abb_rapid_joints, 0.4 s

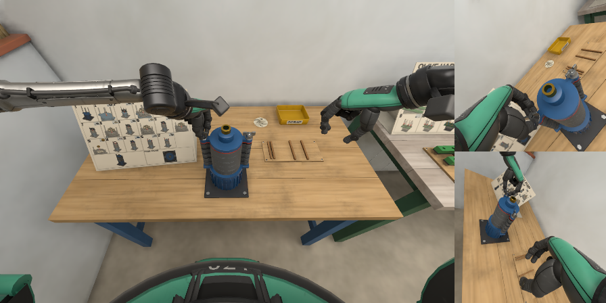R joints 8 65 9 126 84 -80 -13, 398 -272 318, 1 -1 -100, 70 71 0, 36, tips 15 21 124, 24 72 126, 6 73 125, -10 40 66, -21 39 60. L joints 97 49 -99 124 55 -67 69, 447 72 267, -1 0 -100, -97 26 1, 9, tips 16 -35 124, 23 -58 125, 7 -60 125, -10 -40 59, -21 -39 54. Torso joints 329. Base. Head 0 49. Camera 98 0 619, 62 0 -78, 0 -100 0
T_ROB_R: MoveAbsJ [8.3,64.7,9.1,125.6,84.5,-79.8,-13.0], vmax, fine, tool0;
T_ROB_R: g_MoveTo 36.4;
T_ROB_R: Set_thumb [14.7,21.1,124.5];
T_ROB_R: Set_index [23.7,72.5,125.6];
T_ROB_R: Set_middle [6.0,72.5,125.3];
T_ROB_R: Set_ring [-9.8,40.3,66.1];
T_ROB_R: Set_little [-20.8,39.2,59.7];
T_ROB_L: MoveAbsJ [96.6,48.6,-99.2,123.7,54.6,-66.7,69.0], vmax, fine, tool0;
T_ROB_L: g_MoveTo 9.2;
T_ROB_L: Set_thumb [15.9,-35.2,123.8];
T_ROB_L: Set_index [23.2,-58.5,125.2];
T_ROB_L: Set_middle [6.7,-60.2,125.0];
T_ROB_L: Set_ring [-9.6,-39.9,59.0];
T_ROB_L: Set_little [-21.0,-39.2,53.5];
Set_torso [329.1];
Set_base [0.0,0.0,0.0];
Set_head [0.0,48.7];

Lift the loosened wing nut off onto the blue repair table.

T_ROB_R: MoveAbsJ [8.1,64.6,8.9,125.6,84.2,-79.5,-13.1], vmax, fine, tool0;
T_ROB_R: g_MoveTo 36.7;
T_ROB_R: Set_thumb [14.7,20.3,124.5];
T_ROB_R: Set_index [23.7,72.7,125.6];
T_ROB_R: Set_middle [6.0,72.7,125.4];
T_ROB_R: Set_ring [-9.9,40.4,66.5];
T_ROB_R: Set_little [-21.3,39.3,59.6];
T_ROB_L: MoveAbsJ [95.2,37.3,-97.9,119.8,52.6,-90.5,101.4], vmax, fine, tool0;
T_ROB_L: g_MoveTo 0.0;
T_ROB_L: Set_thumb [16.4,-50.3,118.1];
T_ROB_L: Set_index [21.6,-49.6,122.1];
T_ROB_L: Set_middle [5.8,-51.3,121.1];
T_ROB_L: Set_ring [-10.6,-41.7,56.4];
T_ROB_L: Set_little [-20.9,-40.2,52.1];
Set_torso [331.2];
Set_base [0.0,-0.1,0.0];
